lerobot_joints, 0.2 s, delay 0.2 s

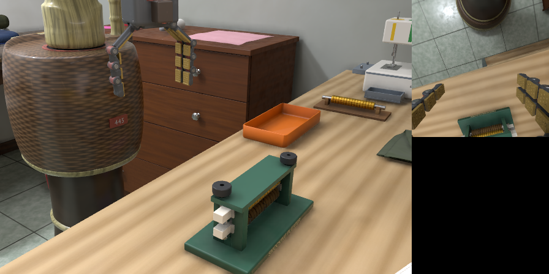R joints 16 8 28 107 0 37 -7, 496 -128 177, 0 0 -100, 15 99 0, 132. Torso joints 250. Camera 1055 -620 383, -61 70 -38, 75 66 1
{"j1.pos": 15.5, "j2.pos": 8.3, "j3.pos": 27.7, "j4.pos": 106.7, "j5.pos": 0.0, "j6.pos": 37.3, "j7.pos": -6.8, "grip.pos": 100, "t1.pos": 250.4}

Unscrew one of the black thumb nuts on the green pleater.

{"j1.pos": 16.3, "j2.pos": 17.0, "j3.pos": 25.6, "j4.pos": 96.3, "j5.pos": -0.2, "j6.pos": 41.1, "j7.pos": 36.4, "grip.pos": 65, "t1.pos": 250.4}
